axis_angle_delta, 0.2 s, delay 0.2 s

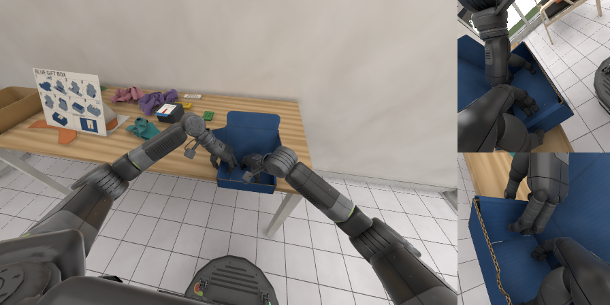R 467 -8 816, 1 0 -100, 79 62 1, 79, tips 15 0 124, 23 93 126, 6 95 125, -10 41 65, -22 39 59. L 459 110 849, 0 8 -100, -2 100 8, 29, tips 15 -33 123, 24 -76 125, 6 -77 125, -10 -40 63, -22 -40 57. Base. Head 10 45. Camera 99 14 1358, 66 12 -74, 17 -99 -1

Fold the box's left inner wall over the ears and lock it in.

right position: -0.3 -0.3 -1.6; rotation: -0.80 0.53 -0.27 0.2; gripper: 7.9; thumb: 0.0 0.1 0.0; index: 0.0 0.0 0.0; middle: 0.0 -0.1 0.1; ring: 0.0 0.0 -0.1; little: 0.0 0.0 0.0
left position: 0.1 0.2 0.0; rotation: -1.00 -0.01 -0.02 6.0; gripper: 2.5; thumb: 0.0 -0.1 0.0; index: 0.0 0.2 -0.1; middle: 0.0 0.2 0.0; ring: 0.0 0.0 0.1; little: 0.0 0.0 0.0
base: 0.0 0.0 0.0
head: -0.1 -0.1
